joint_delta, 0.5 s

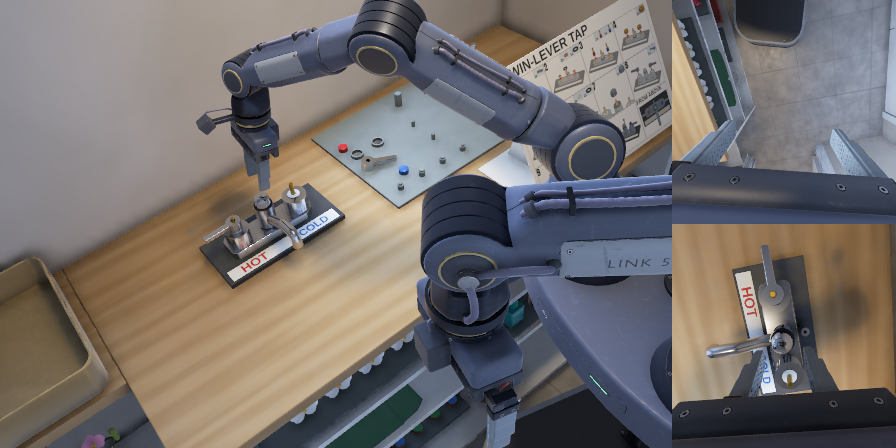R joints 14 46 -48 64 29 62 113, 507 -559 156, 16 2 -99, 18 -98 0, 44. L joints -27 17 -3 85 -17 87 27, 427 127 382, 0 0 -100, 0 100 0, 110. Torso joints 571. Base. Camera 591 428 974, -15 -69 -71, -93 35 -14

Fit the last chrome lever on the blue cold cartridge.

R556412488667510412407500 L500501500499500500500500 B500500500
